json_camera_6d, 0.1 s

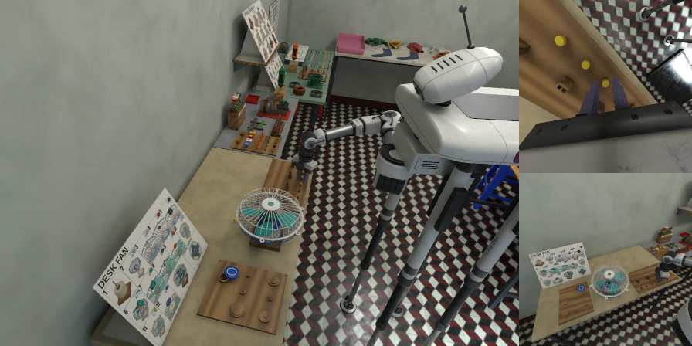R 205 31 1629, -6 79 61, 73 45 -52, 23. Base. Camera 1044, 5 -79 -61
{"arm": {"position": [0.205, 0.031, 1.629], "rotation": [0.683, -0.411, 0.603, 0.728, 0.451, -0.517], "gripper": 0.023}, "base": [0.000, 0.000, 0.000]}

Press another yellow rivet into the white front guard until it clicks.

{"arm": {"position": [0.205, 0.035, 1.632], "rotation": [0.683, -0.411, 0.604, 0.728, 0.451, -0.516], "gripper": 0.023}, "base": [0.000, 0.000, 0.000]}
